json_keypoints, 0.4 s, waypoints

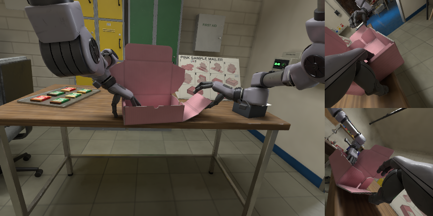R 444 -247 893, 45 62 -64, 30 57 77, 68, tips 15 5 125, 24 88 126, 5 88 125, -14 88 121, -37 88 109. L 429 92 816, 1 -4 -100, -8 100 -4, 69, tips 15 -8 124, 24 -87 125, 5 -98 125, -14 -86 121, -36 -86 109. Base. Camera -268 18 1097, 94 -12 -33, -10 -99 6
{"right": {"points": [389.9, -321.8, 970.0, 431.1, -272.1, 859.6, 457.2, -221.8, 927.3], "thumb": [14.9, 5.0, 124.6], "index": [24.3, 88.2, 125.7], "middle": [5.0, 88.3, 125.2], "ring": [-14.5, 88.2, 121.5], "little": [-36.7, 88.3, 109.3]}, "left": {"points": [428.1, 96.5, 935.5, 425.5, 136.7, 814.0, 432.3, 47.7, 817.2], "thumb": [14.7, -7.8, 124.4], "index": [24.1, -86.7, 125.5], "middle": [5.0, -97.6, 125.4], "ring": [-14.3, -86.1, 121.4], "little": [-36.2, -85.7, 109.3]}, "base": [0.0, 0.0, 0.000]}

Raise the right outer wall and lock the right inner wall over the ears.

{"right": {"points": [388.3, -265.5, 1025.2, 423.3, -229.5, 908.0, 449.2, -170.5, 965.7], "thumb": [14.3, 7.4, 124.4], "index": [24.3, 87.7, 125.5], "ring": [-14.0, 88.1, 121.5], "little": [-36.8, 88.4, 110.1]}, "left": {"points": [421.1, 96.2, 922.1, 417.0, 136.5, 801.4, 422.9, 51.3, 803.0], "thumb": [15.6, -9.8, 124.3], "index": [23.6, -81.2, 125.5], "middle": [5.0, -100.1, 125.9], "ring": [-14.5, -85.9, 121.4], "little": [-36.3, -86.0, 109.0]}, "base": [-0.1, 0.1, 0.000]}
